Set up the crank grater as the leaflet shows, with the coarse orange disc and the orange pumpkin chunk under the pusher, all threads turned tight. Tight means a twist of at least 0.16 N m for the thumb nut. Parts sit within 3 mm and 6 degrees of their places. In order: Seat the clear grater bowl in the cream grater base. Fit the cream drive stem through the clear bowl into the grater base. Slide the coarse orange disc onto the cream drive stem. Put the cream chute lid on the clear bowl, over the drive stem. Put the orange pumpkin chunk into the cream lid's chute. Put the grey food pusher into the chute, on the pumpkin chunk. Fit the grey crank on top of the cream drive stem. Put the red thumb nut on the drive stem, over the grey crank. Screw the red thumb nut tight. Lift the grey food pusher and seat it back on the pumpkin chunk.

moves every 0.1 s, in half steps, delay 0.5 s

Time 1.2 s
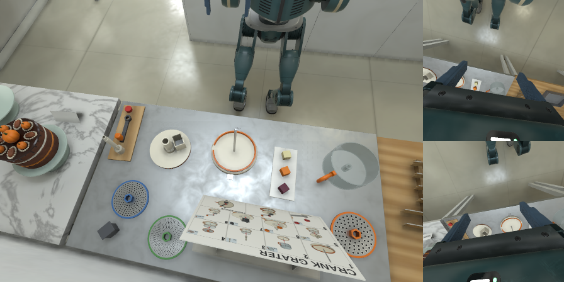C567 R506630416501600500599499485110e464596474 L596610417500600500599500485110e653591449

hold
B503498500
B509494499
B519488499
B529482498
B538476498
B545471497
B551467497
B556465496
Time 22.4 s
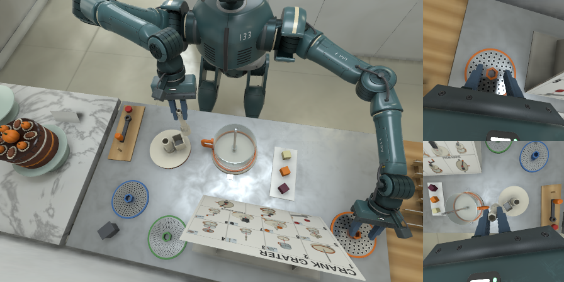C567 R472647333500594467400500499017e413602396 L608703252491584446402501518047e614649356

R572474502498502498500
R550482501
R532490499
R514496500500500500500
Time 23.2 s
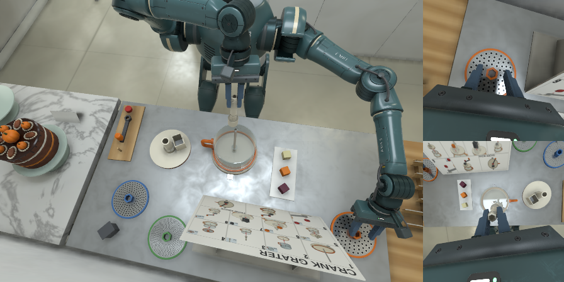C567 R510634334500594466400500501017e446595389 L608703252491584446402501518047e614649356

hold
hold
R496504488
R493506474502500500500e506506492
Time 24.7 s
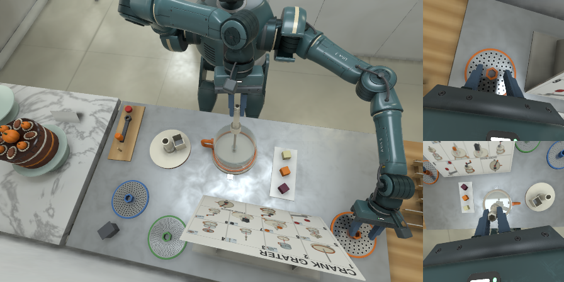C567 R510637328500594467400501502017e448597386 L608703252491584446402501518047e614649356

R500542500
R500552500
R500562500500498500500
R498566500
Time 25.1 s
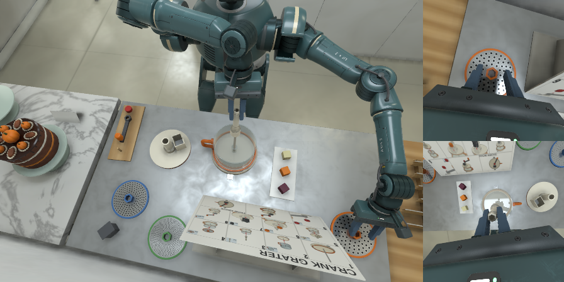C567 R510643328500594467400501502017e447598385 L608703252491584446402501518047e614649356

R498566500
R500564502e502510490
R500558502
R500546500
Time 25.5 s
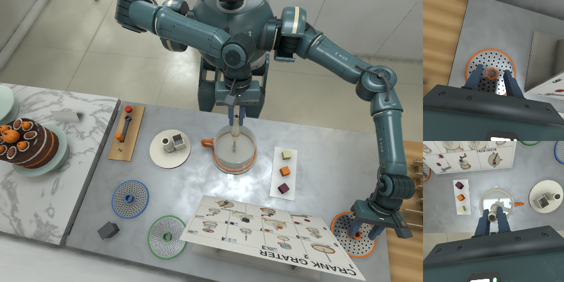C567 R510652328500594467400501502017e445600383 L608703252491584446402501518047e614649356

R500534500
R500522500
R500516500
R498510500
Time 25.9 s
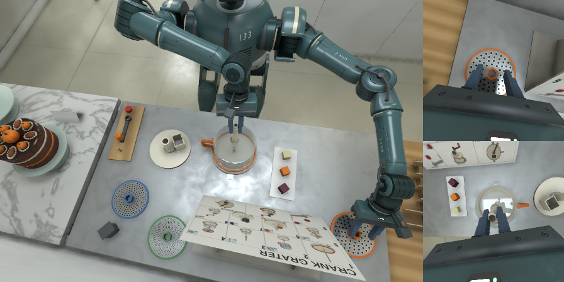C567 R510666328501594467400501501017e444603380 L608703252491584446402501518047e614649356

hold
hold
R500502500500500500517
hold
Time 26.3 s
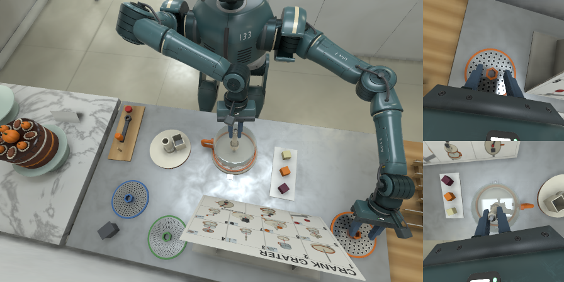C567 R510674328500594467400501502017e445605379 L608703252491584446402501518047e614649356

R500502500
hold
hold
hold
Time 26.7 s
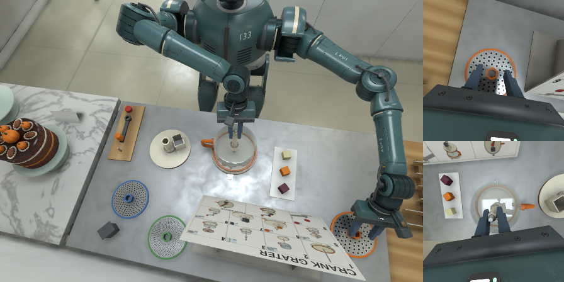C567 R510675328501594467400501501017e445605378 L608703252491584446402501518047e614649356

R500478508 L500518502500498502500
R498454516 L502536504
R497430524 L502548504
R487426528500502500519 L500542502500500500460
R454458521498506502500 L498526502500500500460
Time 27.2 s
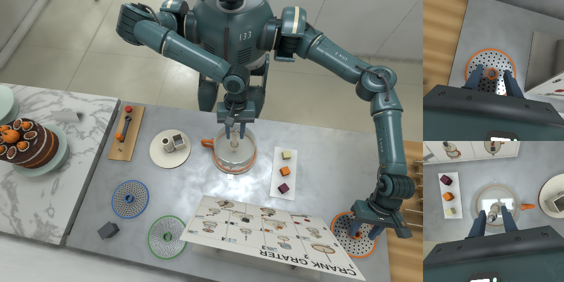C567 R510675328501594467400501501034e445605378 L608703252491584446402501518047e614649356

R418502510494512502500 L500508500500500500460
R398536500494514502500 L500502500500500500467
R394546497494514502500e431502528
R396550496492514502500
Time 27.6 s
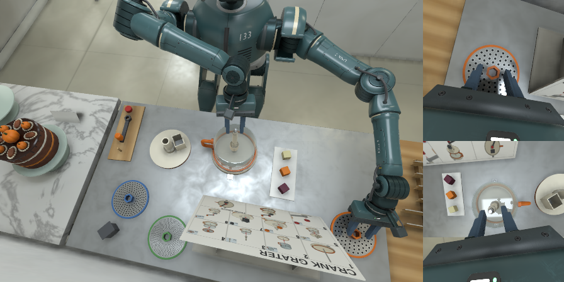C567 R510667331501594467400501501034e443602381 L608709252490584446401500517047e614651356

R396550496492514502500
R396550496492514502500
R396550496494514502500
R396550496492514504500
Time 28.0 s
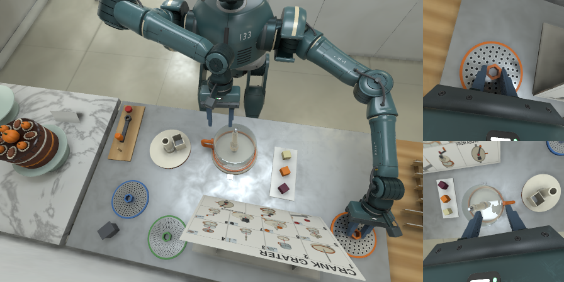C567 R496665334497593464400500508053e432600387 L608712253490584446401500517029e614653356

R398550496492514504500
R410544498494512502500e432550518
R428536500496510500500e430564512
R448526499496508500500e448554507
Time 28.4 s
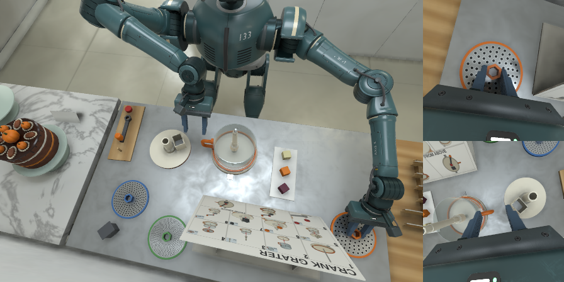C567 R474675333493591459402500518053e418602393 L608712253490584446401500517029e614653356

R468514499e470534507
R486506498498502502500e484522500
R496502498e492516498
Re496508498
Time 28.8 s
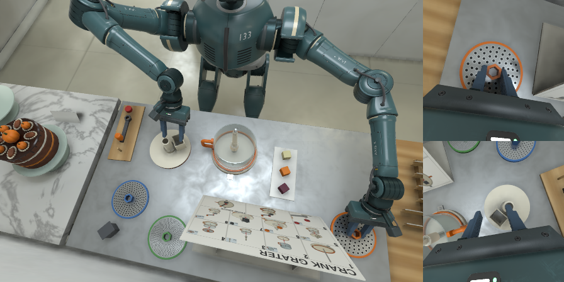C567 R454685332487589455404500527053e404609397 L608712253490584446401500517029e614653356

R500500500
hold
hold
L500476500
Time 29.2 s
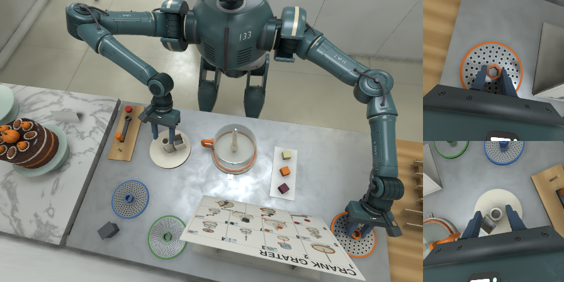C567 R446689332485588454405500531053e396618399 L608712253490584446401500517029e614653356

L500448500
L498414498
L496396500e498450504
L496384502e496446504
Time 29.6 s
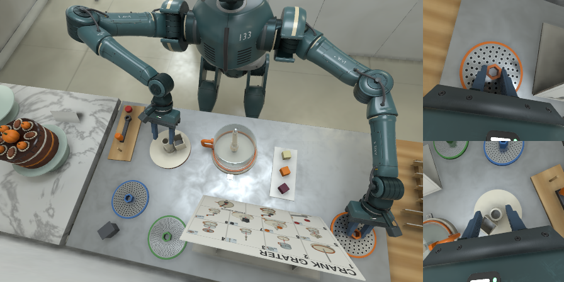C567 R446689332485587454405500531053e396619399 L608712253490584446401500517029e614653356

L496382502
L498384502
L498386502
L496384502
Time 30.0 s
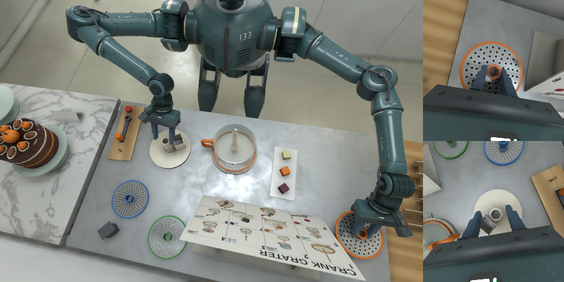C567 R446689332485587454405500531053e396619399 L608700253490584446401500517029e615649356

L492384504
L484388512
L471398523
L449424539
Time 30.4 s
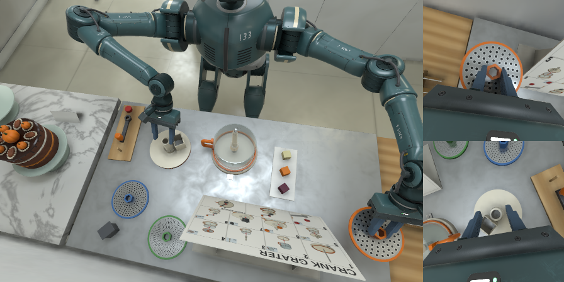C567 R446689332485587454405500531053e396619399 L607676253490584446401499517029e614639357

L427454556
L418484568
L414502572e537486539
L412514570502500500500
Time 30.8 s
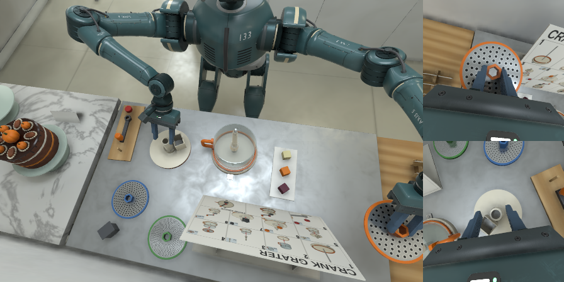C567 R446689332485587454405500531053e396619399 L605653255490584446402499517029e608630356

L410516570
L410516570
L410514572
L410514572
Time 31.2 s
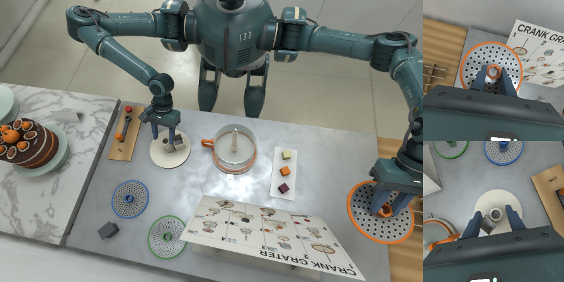C567 R446689332485587454405500531053e396619399 L590645267491583446401500517029e613624363

L410514572e492480506
L410512570
L410512570
L412514570
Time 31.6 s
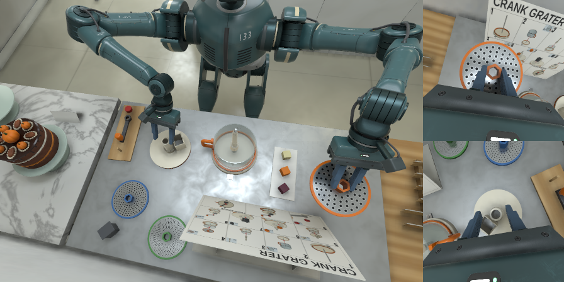C567 R446689332485587454405500531053e396619399 L569648283491584446401500517029e618622369

L412514570e468468493
L412512572e460464491
L410512572e452462489
L410514570e444462487
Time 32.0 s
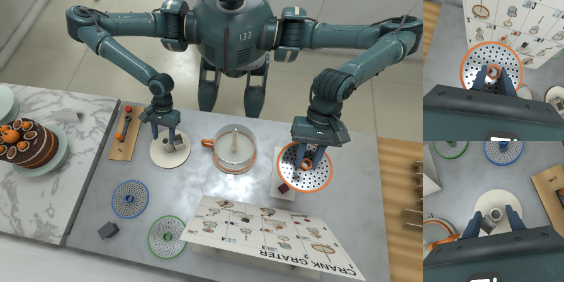C567 R446689332485587454405500531053e396619399 L552650296491584446401500517029e616619370

L414512568e438462489
L423510562e442466491
L437510552e448472495
L455506535e462480497
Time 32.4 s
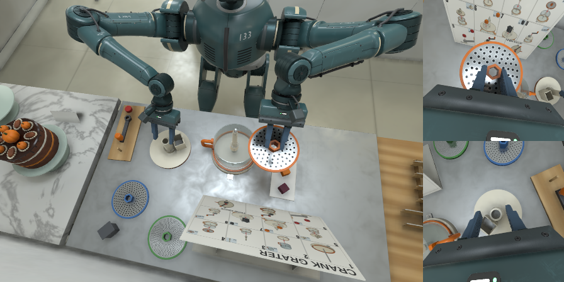C567 R446689332485587454405500531053e396619399 L534653311491584446401501517029e609613368

L472504521e476490497
L488500510e490496498
Le498498500
L500500500
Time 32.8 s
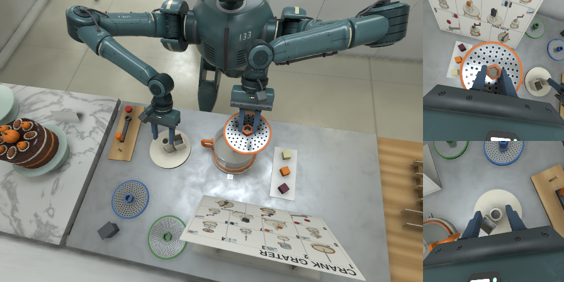C567 R446689332485587454405500531053e396619399 L517655324491584446401501517029e597605366

hold
hold
hold
L500498500
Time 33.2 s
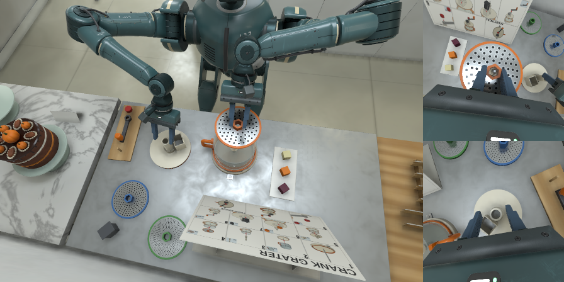C567 R446689332485587454405500531053e396619399 L512656328491584446401500517029e591602365

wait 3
L496506498500502502500
L492512496498502502500
L492518496
L494520498
L498518500500500502500
L500514500
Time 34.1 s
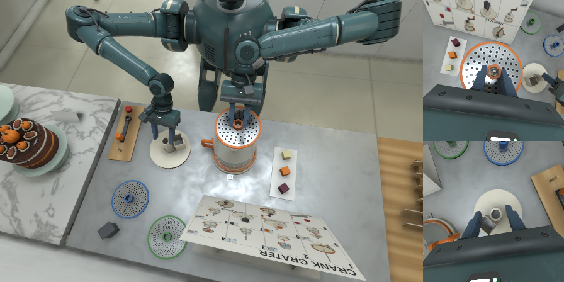C567 R446689332485587454405500531053e396619399 L512656328491584446401500517029e590602365

L502508500
L500504500
hold
hold
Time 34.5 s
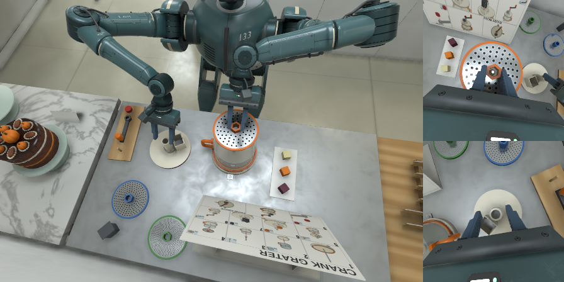C567 R446689332485587454405500531053e396619399 L510660327490583446402500518029e589603364

hold
hold
hold
L500500500498500498500
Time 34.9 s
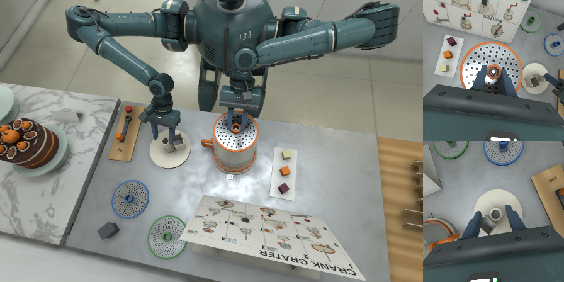C567 R446689332485587454405500531053e396619399 L511662327489583446402499518029e590604363

L500502500498498496500
L500508500
L500516500
L500522502
L500526502
L500530500
L500540500e494506492
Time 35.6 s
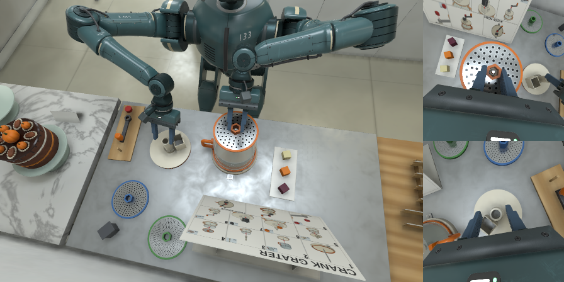C567 R446689332485587454405500531053e396619399 L510662327491583445401501517029e588603363

L500546500e492508490
L500550502e490512486
L502550500e490514482
L500544500e490512484
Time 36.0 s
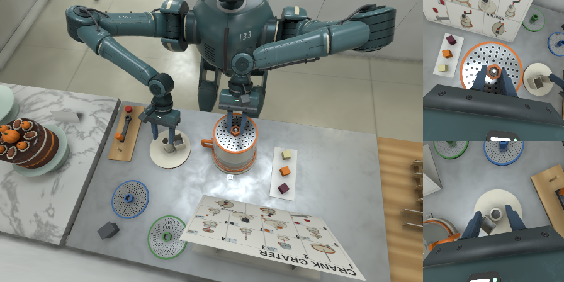C567 R446689332485587454405500531053e396619399 L510667328491583445401501517029e588604362

L500534502e492510488
L500526502e494508492
L500520500
L500520500
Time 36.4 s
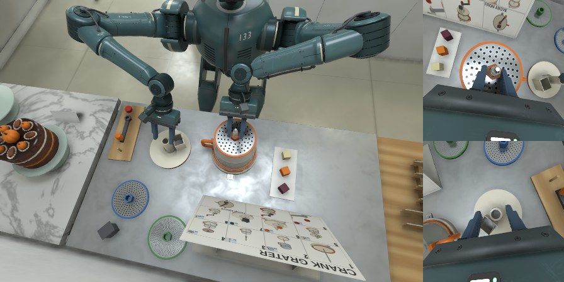C567 R446689332485587454405500531053e396619399 L510676328491583445401501517029e586606359

L500518500
L500520500
L500518500
L500516500
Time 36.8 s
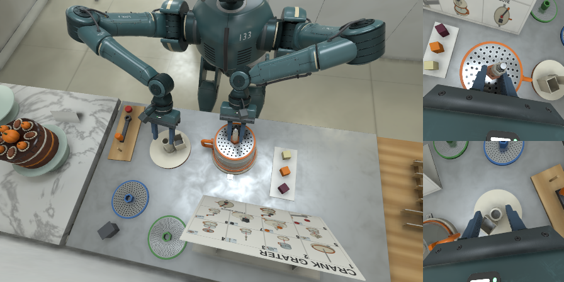C567 R446689332485587454405500531053e396619399 L510683328491583445401501517029e584609357

L500510502
hold
hold
hold
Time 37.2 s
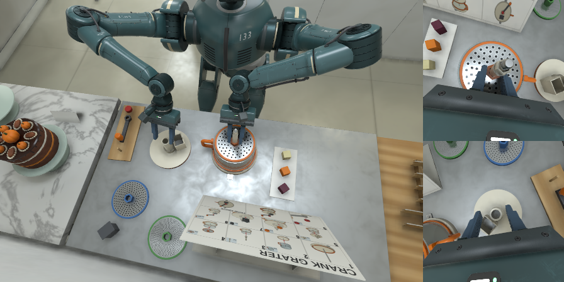C567 R446689332485587454405500531053e396619399 L510688327491583445401501517029e583610355

L500502500502502500516
hold
L500500498500500500500
L500500500
hold
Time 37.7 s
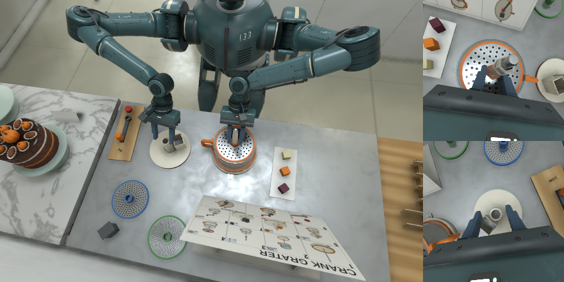C567 R446689332485587454405500531053e396619399 L510689328491583445401500517029e582611354

hold
R498520502 L502482512
R498540504 L505460526
R498550504 L507438538e519466534
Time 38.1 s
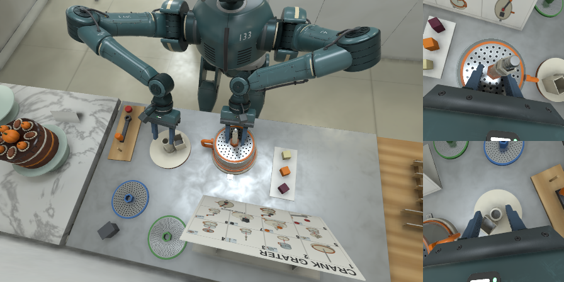C567 R446689332485587454405500531053e396619399 L510689327491583445401500517045e583612354

R500546502500500500460 L511432542e525464539
R500528502500500500460 L531442527506494502500e545478537
R500512502500500500460 L554460505510488502500
R500500500500500500461 L575488474514480502500
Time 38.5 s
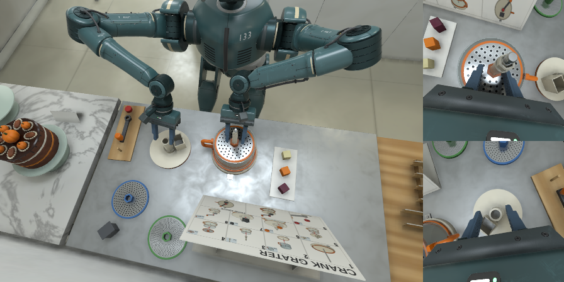C567 R446691332485587454405500531053e396619398 L511687329491583445402500517045e583611355

R500500500 L587514454518478502500
L591528442518476502500
L593528440516476502500
L591526440516474502500e552540513
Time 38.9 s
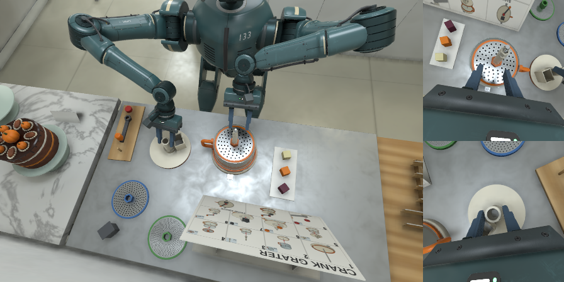C567 R445699333485587454405500531035e395623395 L515675336491584447401499515045e589605362

L593526442516474500500e544534513
L591526442516474500500e534532509
L589526444514476500500e530540503
L577524450512480498500e524544497
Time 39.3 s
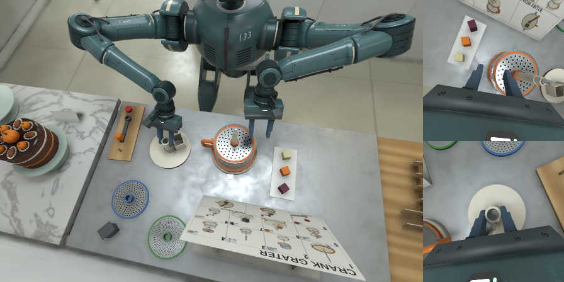C567 R445699333485587454405500531031e395623396 L533677327498590456400497499045e604612364

L561518459510482498500
L543512471508488498500
L528506483504492500500
L512502492
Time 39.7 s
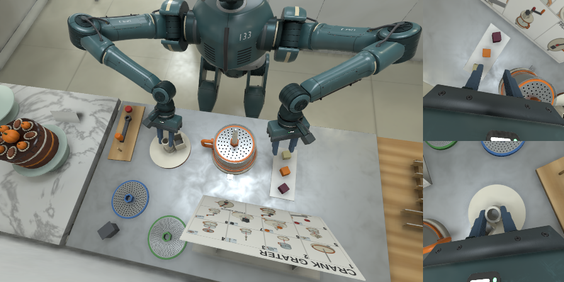C567 R445699333485587454405500531031e395623396 L552683314504595468402497480045e614621367

L504500496
hold
hold
hold
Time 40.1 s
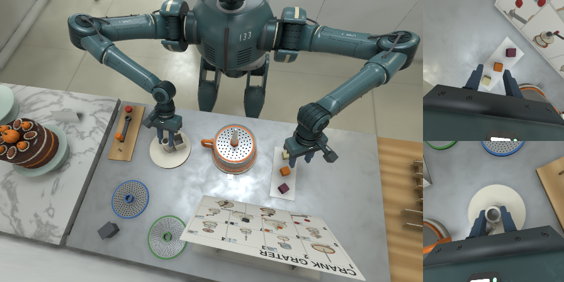C567 R445699333485587454405500531031e395623396 L564686307508597475405500470045e618627366

R500480500
R504456500500498500500
R516426496500488500500e503468522
R528410495502478500500e507464524
R536402495504472500500e509466522
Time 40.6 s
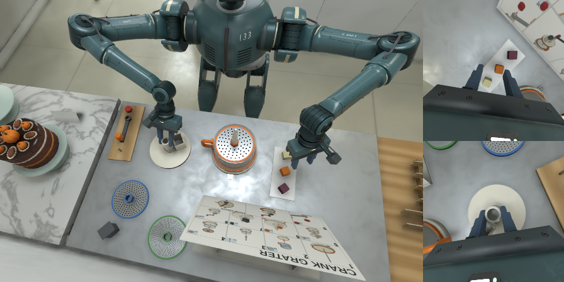C567 R445699333485587454405500531031e395623396 L565686306508597475405500469045e618628366

R538400497504470500500e508472518
R540400497504470500500e510472514
R540400497504468500500
R542402497504468500500
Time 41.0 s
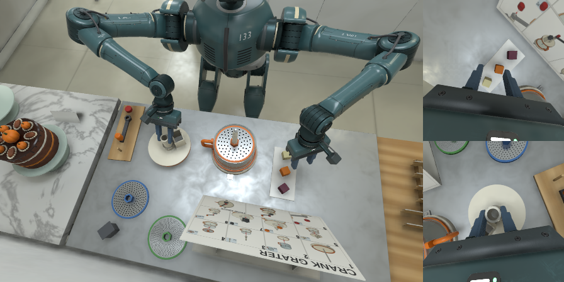C567 R447688332487588454403500526031e395620398 L565686306508597475405500469045e618628366

R544402495502468498500
R554412495502466498500
R566424494500464498500
R584444494500464500500e545476471
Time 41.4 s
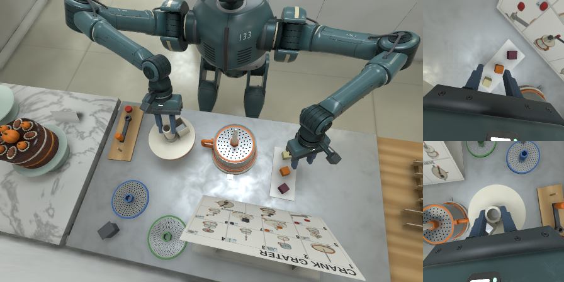C567 R455668332497589455400499505031e397613402 L565686306508597475405500469045e618628366

R596462492498464500500e553478465
R604482492496466498500e555486461
R606498491496468496500e555496457
R608504491496468498500e557498455
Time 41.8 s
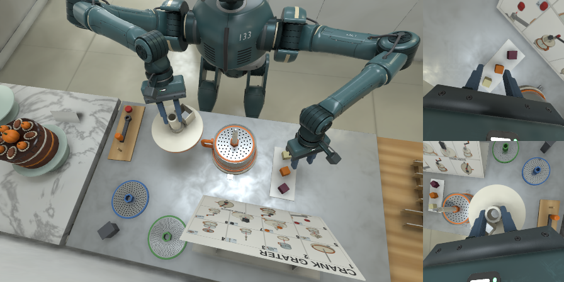C567 R465649331509590457402500480031e401609401 L565686306508597475405500469045e618628366

R606506491496470498500e559500457 L500500500
R590504494496474498500
R570504494498480498500
R548502497498486498500
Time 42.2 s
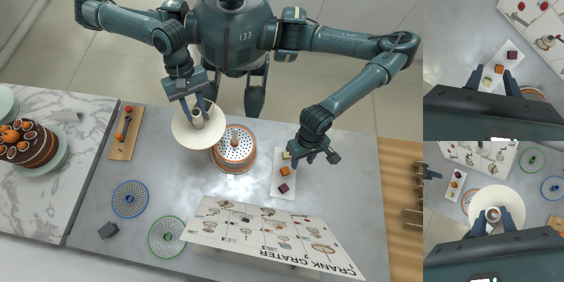C567 R485642330520589460410500456031e412605394 L565686306508597475405500469045e618628366

R532502497498490498500
R516500500
hold
hold
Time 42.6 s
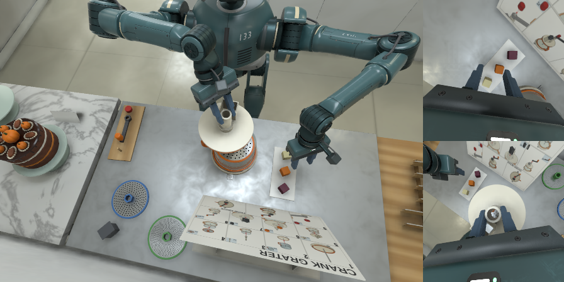C567 R505643328529588462421500439031e424605385 L565687306508597475405500469045e618628366

hold
hold
hold
hold
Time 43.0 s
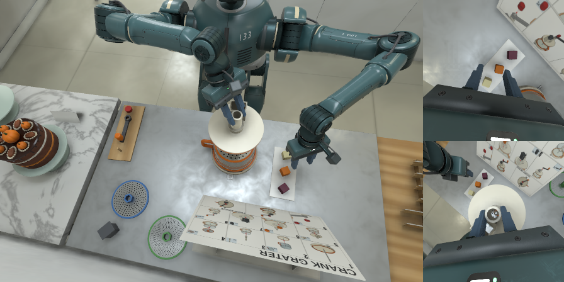C567 R511643328532588463424500435031e428606382 L565686306508597475405500469045e618628366

R498502500
R498504500500500498500
R500512500
R500520500
R500528500
R500534500
R500544502
R500550502
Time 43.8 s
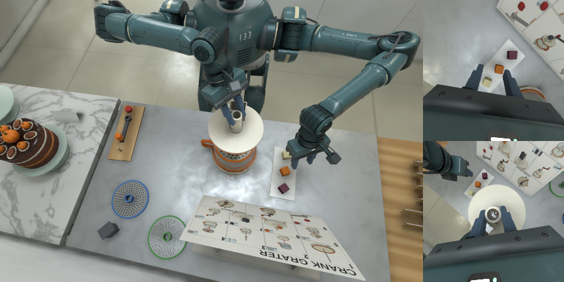C567 R511644328532587463424500435031e428606382 L565686306508597475405500469045e618628366

R500554500
R498554500
R498554500e498508494
R500552502e500508494
